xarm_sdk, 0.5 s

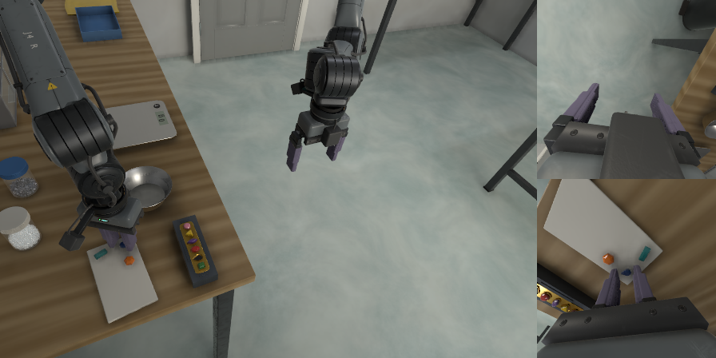R 464 -478 26, 0 0 -100, -55 -83 0, 26. L 460 -56 122, 0 0 -100, 0 -100 0, 94. Camera 889 -433 654, -57 36 -74, 42 90 12
right.set_servo_cartesian([463.6, -478.5, 26.5, 179.9, 0.1, -33.4])
right.set_gripper_position(232)
left.set_servo_cartesian([460.0, -56.0, 122.4, 180.0, 0.0, 0.0])
left.set_gripper_position(850)

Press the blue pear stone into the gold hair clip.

right.set_servo_cartesian([464.1, -478.2, 21.7, 179.8, 0.2, -32.9])
right.set_gripper_position(87)
left.set_servo_cartesian([460.0, -55.7, 122.4, 180.0, 0.0, 0.0])
